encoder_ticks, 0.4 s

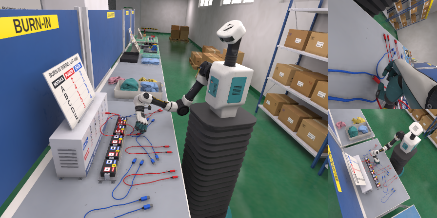R joints 17 13 98 59 -99 -106, 475 -171 873, 43 19 -88, -38 92 1, 11, tips 17 29 107, 18 65 108, 7 44 74, -10 40 67, -22 39 60. Torso joints 402. Base. Camera 712 934 1619, -31 -84 -44, -95 31 8
2245,2196,3163,2716,916,840,11,17,29,107,18,65,108,7,44,74,-10,40,67,-22,39,60,402,0,0,2048

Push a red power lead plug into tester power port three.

2248,2187,3117,2707,928,791,11,17,28,107,18,65,108,7,44,74,-10,40,66,-21,39,60,402,0,0,2048
